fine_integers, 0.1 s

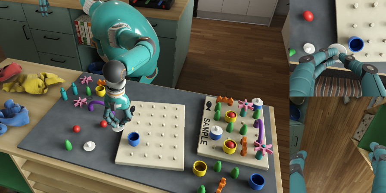R 364 -377 1057, 0 1 -100, 32 95 1, 126, tips 0 -75 146, 12 74 147, -12 74 147. L 305 744 996, 3 -2 -100, -77 64 -3, 3, tips 0 10 144, 12 -8 146, -12 -12 146. Base. Camera 489 1354 1661, -33 -68 -65, -89 45 -2
36354,-37718,105717,-5081,-31001,-130,12610,0,-7489,14558,1152,7364,14674,-1151,7364,14674,30515,74406,99582,-13209,28356,-490,292,0,973,14443,1151,-837,14557,-1152,-1220,14627,0,0,0

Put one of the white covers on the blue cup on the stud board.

36363,-37717,105715,-5080,-31001,-122,12610,0,-7487,14559,1152,7360,14675,-1151,7360,14675,26890,76559,98781,-13227,28382,-428,0,0,-779,13569,1152,403,13994,-1152,473,13924,5,6,-2
